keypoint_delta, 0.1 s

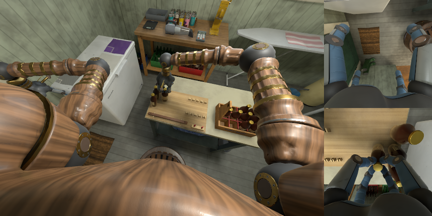R 27 721 543, 0 100 -1, -49 1 87, 20, tips 0 -19 179, 19 0 179, -1 20 179, -21 0 178. L -737 648 379, 0 100 -1, 90 0 44, 195, tips 0 110 179, 110 0 179, 0 -110 179, -110 0 179. Base. Camera 883, 0 89 46, 100 0 0

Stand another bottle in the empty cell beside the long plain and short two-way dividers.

R500499500492501513507500487t500519488i472500481m501470480r528501482 L500500500500500500500499500 B500500500
